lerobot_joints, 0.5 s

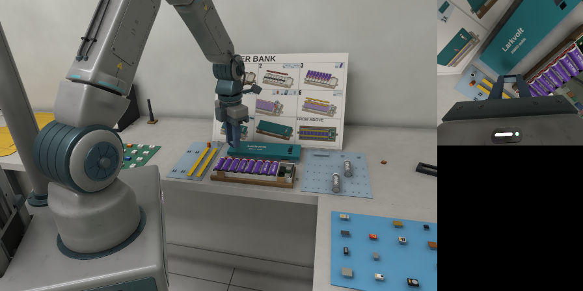R joints -46 34 0 111 1 35 24, 394 341 59, 0 0 -100, 35 -94 0, 28. Torso joints 526. Base. Camera 221 -528 501, 13 88 -46, 98 -19 -8
{"j1.pos": -45.8, "j2.pos": 34.0, "j3.pos": -0.3, "j4.pos": 110.8, "j5.pos": 0.8, "j6.pos": 35.1, "j7.pos": 24.4, "grip.pos": 26, "t1.pos": 525.7, "forward.pos": 0.0, "left.pos": 0.0, "turn_left.pos": 0.0}

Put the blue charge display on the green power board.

{"j1.pos": -36.5, "j2.pos": 33.7, "j3.pos": -10.0, "j4.pos": 112.2, "j5.pos": 9.4, "j6.pos": 34.9, "j7.pos": 38.0, "grip.pos": 17, "t1.pos": 525.7, "forward.pos": 0.0, "left.pos": 0.0, "turn_left.pos": 0.0}
